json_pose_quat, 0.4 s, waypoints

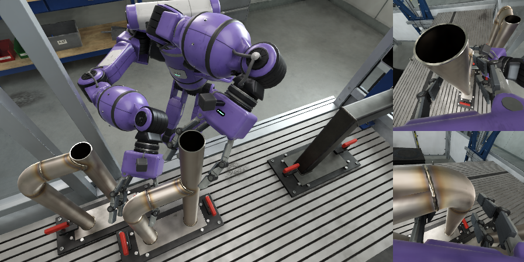R 780 209 284, 83 18 -53, 21 -98 0, 81. L 671 318 448, 66 -31 -68, -42 -91 0, 79. Camera 869 397 878, -55 -19 -81, -37 93 3
{"right": {"position": [0.780, 0.209, 0.284], "rotation": [0.049, -0.870, -0.093, -0.482], "gripper": 0.081}, "left": {"position": [0.671, 0.318, 0.448], "rotation": [0.086, 0.895, -0.199, 0.390], "gripper": 0.079}}

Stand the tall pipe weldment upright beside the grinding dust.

{"right": {"position": [0.780, 0.208, 0.285], "rotation": [0.050, -0.870, -0.092, -0.482], "gripper": 0.013}, "left": {"position": [0.671, 0.319, 0.449], "gripper": 0.010}}
